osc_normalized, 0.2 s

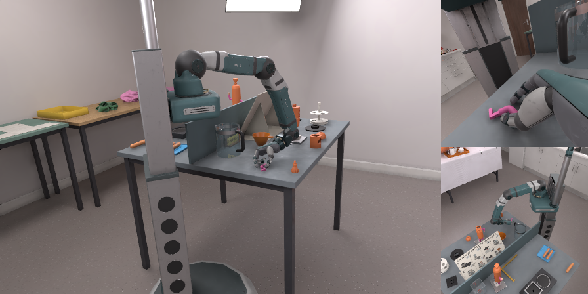R 344 48 12, -44 -72 -53, -85 52 0, 13, tips 16 27 124, 15 67 126, 6 43 74. Base. Camera -142 -1182 536, 23 92 -31, 96 -26 -7

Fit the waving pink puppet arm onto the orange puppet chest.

[-0.003, -0.006, -0.006, -0.001, 0.003, -0.012, 0.70, -0.007, -0.004, 0.000, 0.000, 0.000, 0.000, 0.000, 0.000, 0.000, 0.000, 0.000, 0.000]
